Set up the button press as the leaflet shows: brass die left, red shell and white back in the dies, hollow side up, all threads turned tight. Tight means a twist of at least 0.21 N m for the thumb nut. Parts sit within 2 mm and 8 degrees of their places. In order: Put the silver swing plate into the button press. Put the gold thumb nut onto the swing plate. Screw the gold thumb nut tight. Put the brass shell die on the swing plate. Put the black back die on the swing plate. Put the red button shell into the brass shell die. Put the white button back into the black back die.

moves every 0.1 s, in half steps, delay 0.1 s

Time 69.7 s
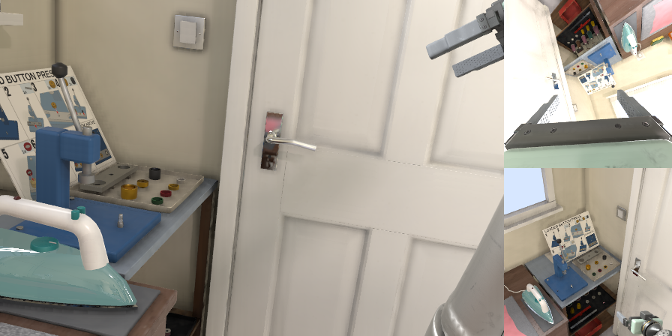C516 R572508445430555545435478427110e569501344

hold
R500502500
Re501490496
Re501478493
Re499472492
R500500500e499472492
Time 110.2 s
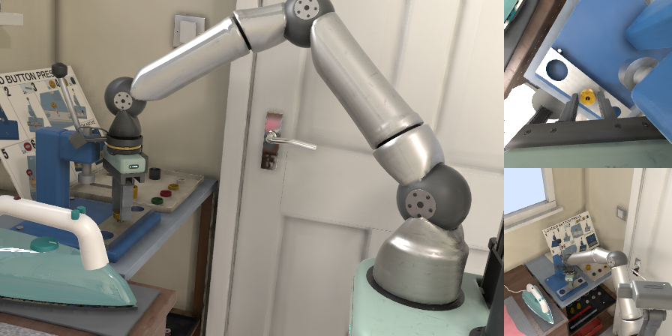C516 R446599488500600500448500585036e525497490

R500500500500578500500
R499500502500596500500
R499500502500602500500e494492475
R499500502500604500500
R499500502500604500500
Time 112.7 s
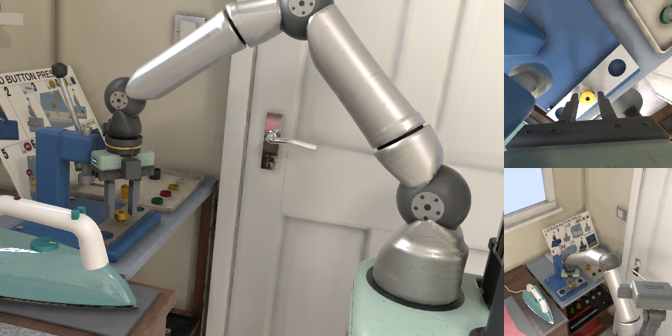C516 R446600488500600500578500562038e522494478

R499500502500404500500
R500502500500396500500
R501500498500396500500e508510535
R500500500500396500500
R500500500500396500500
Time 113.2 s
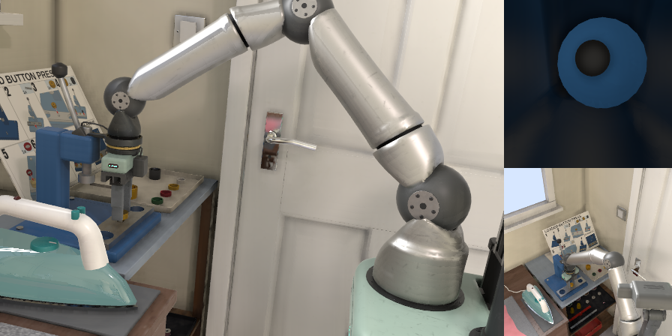C516 R446599488500600500498500600036e524495485

R500500500500410500486
R500500500500484500500
R499502502500564500500
R499502502502600501500
R499502502502608501500e494490472
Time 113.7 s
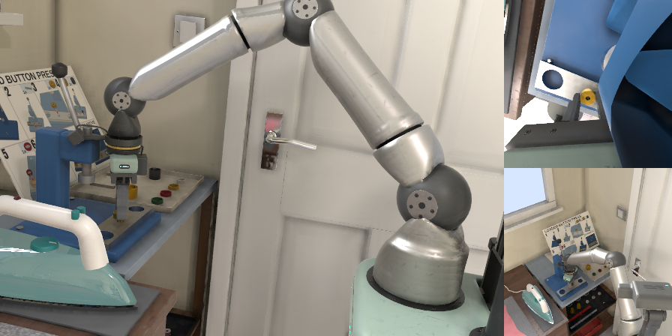C516 R446600488500600500483500599028e524496488

R499500502500608500500
R499500502500606500500
R498500503500606500500
R499500504500594500510
R499500504502520501508
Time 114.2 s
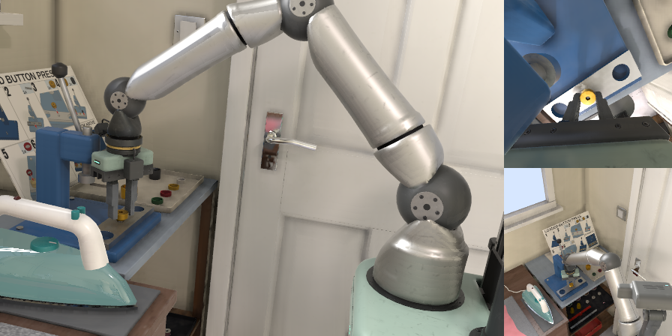C516 R446600488500600499573500568030e522494480

R500500500502440501500
R500500500500404500500
R500500500500398500500e507510536
R500500500500398500500
R500500500500398500500
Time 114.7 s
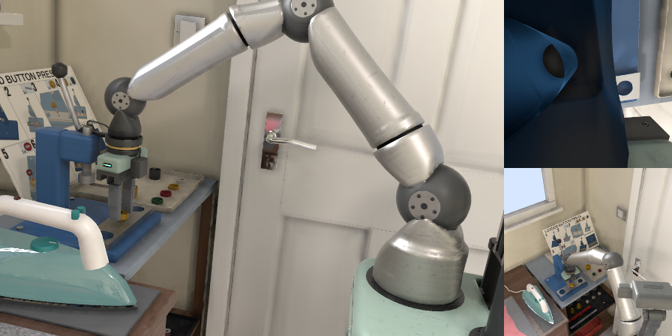C516 R446600488500600500520500598036e523495483

R498502499500398500500
R500500500500406500500
R500500500500442500500
R500500500500480500500
hold
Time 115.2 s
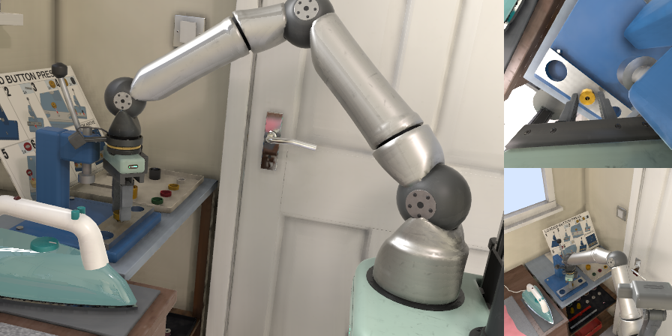C516 R446600488500600500447500585036e525497490

hold
hold
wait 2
R500502497
hold
hold
